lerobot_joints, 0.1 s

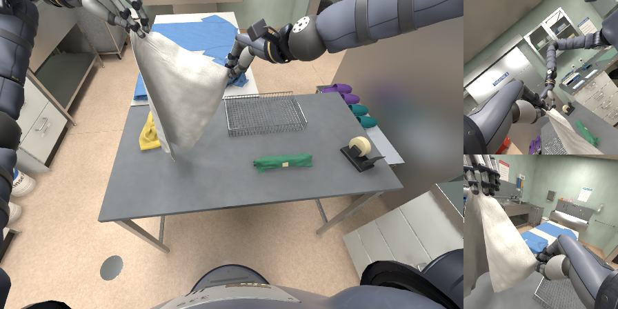R joints 135 27 -146 106 8 -8 152, 606 -52 1235, 16 49 -86, 92 24 31, 0, tips 13 42 124, 22 51 126, 2 48 125, -13 47 121, -28 49 109. L joints 81 28 -41 50 132 -98 -66, 593 141 1347, -12 -64 -76, 17 74 -65, 0, tips 11 -45 124, 22 -49 125, 3 -52 126, -13 -47 122, -27 -49 110. Torso joints 829. Base. Head -6 54. Camera 123 -7 1531, 58 -6 -81, -10 -99 0
{"right_j1.pos": 134.9, "right_j2.pos": 27.5, "right_j3.pos": -146.0, "right_j4.pos": 105.8, "right_j5.pos": 7.5, "right_j6.pos": -8.1, "right_j7.pos": 151.8, "right_grip.pos": 0, "right_thumb_x.pos": 13.2, "right_thumb_y.pos": 41.7, "right_thumb_z.pos": 124.3, "right_index_x.pos": 21.9, "right_index_y.pos": 50.7, "right_index_z.pos": 125.8, "right_middle_x.pos": 2.0, "right_middle_y.pos": 47.8, "right_middle_z.pos": 125.2, "right_ring_x.pos": -12.5, "right_ring_y.pos": 46.6, "right_ring_z.pos": 121.4, "right_little_x.pos": -28.0, "right_little_y.pos": 48.5, "right_little_z.pos": 109.3, "left_j1.pos": 81.3, "left_j2.pos": 28.1, "left_j3.pos": -41.1, "left_j4.pos": 49.8, "left_j5.pos": 132.1, "left_j6.pos": -97.7, "left_j7.pos": -65.9, "left_grip.pos": 0, "left_thumb_x.pos": 11.4, "left_thumb_y.pos": -44.5, "left_thumb_z.pos": 124.0, "left_index_x.pos": 22.4, "left_index_y.pos": -48.9, "left_index_z.pos": 125.3, "left_middle_x.pos": 3.1, "left_middle_y.pos": -51.8, "left_middle_z.pos": 125.9, "left_ring_x.pos": -12.6, "left_ring_y.pos": -46.5, "left_ring_z.pos": 121.8, "left_little_x.pos": -27.3, "left_little_y.pos": -49.0, "left_little_z.pos": 109.6, "t1.pos": 829.1, "forward.pos": 0.0, "left.pos": 0.0, "turn_left.pos": 0.0, "pan.pos": -5.8, "tilt.pos": 54.3}

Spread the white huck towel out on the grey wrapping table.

{"right_j1.pos": 138.1, "right_j2.pos": 23.7, "right_j3.pos": -146.4, "right_j4.pos": 107.1, "right_j5.pos": 20.2, "right_j6.pos": -16.6, "right_j7.pos": 141.8, "right_grip.pos": 0, "right_thumb_x.pos": 18.8, "right_thumb_y.pos": 73.3, "right_thumb_z.pos": 107.9, "right_index_x.pos": 18.6, "right_index_y.pos": 30.8, "right_index_z.pos": 116.0, "right_middle_x.pos": 4.9, "right_middle_y.pos": 38.9, "right_middle_z.pos": 120.0, "right_ring_x.pos": -12.5, "right_ring_y.pos": 47.2, "right_ring_z.pos": 121.4, "right_little_x.pos": -27.8, "right_little_y.pos": 49.3, "right_little_z.pos": 109.3, "left_j1.pos": 80.6, "left_j2.pos": 29.5, "left_j3.pos": -40.6, "left_j4.pos": 49.4, "left_j5.pos": 131.2, "left_j6.pos": -94.5, "left_j7.pos": -65.9, "left_grip.pos": 0, "left_thumb_x.pos": 18.4, "left_thumb_y.pos": -74.7, "left_thumb_z.pos": 108.3, "left_index_x.pos": 18.7, "left_index_y.pos": -31.6, "left_index_z.pos": 116.9, "left_middle_x.pos": 4.7, "left_middle_y.pos": -41.2, "left_middle_z.pos": 120.4, "left_ring_x.pos": -12.6, "left_ring_y.pos": -47.2, "left_ring_z.pos": 121.8, "left_little_x.pos": -27.1, "left_little_y.pos": -49.3, "left_little_z.pos": 109.6, "t1.pos": 829.1, "forward.pos": 0.1, "left.pos": 0.0, "turn_left.pos": 0.0, "pan.pos": -6.0, "tilt.pos": 54.3}
